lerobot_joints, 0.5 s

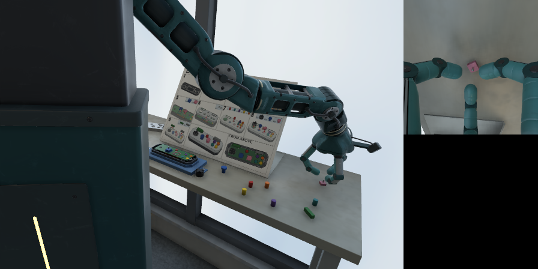R joints 89 40 45 20 -42 151, 120 -594 25, 4 -10 -99, -33 94 -11, 26, tips 0 -21 136, 18 11 136, -19 11 137. Torso joints 660. Base. Camera -400 -141 376, 91 -15 -38, -14 -99 6
{"j1.pos": 89.1, "j2.pos": 40.1, "j3.pos": 44.8, "j4.pos": 20.4, "j5.pos": -42.2, "j6.pos": 151.4, "grip.pos": 18, "thumb_x.pos": 0.0, "thumb_y.pos": -21.5, "thumb_z.pos": 136.4, "index_x.pos": 18.4, "index_y.pos": 10.6, "index_z.pos": 136.0, "middle_x.pos": -18.6, "middle_y.pos": 10.8, "middle_z.pos": 136.7, "t1.pos": 659.7, "forward.pos": 0.0, "left.pos": 0.0, "turn_left.pos": 0.0}

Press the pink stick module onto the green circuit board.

{"j1.pos": 88.7, "j2.pos": 40.9, "j3.pos": 40.5, "j4.pos": 19.2, "j5.pos": -38.2, "j6.pos": 153.0, "grip.pos": 18, "thumb_x.pos": 0.0, "thumb_y.pos": -21.0, "thumb_z.pos": 136.4, "index_x.pos": 17.6, "index_y.pos": 10.1, "index_z.pos": 135.9, "middle_x.pos": -18.4, "middle_y.pos": 10.7, "middle_z.pos": 136.6, "t1.pos": 659.7, "forward.pos": 0.0, "left.pos": 0.0, "turn_left.pos": 0.0}
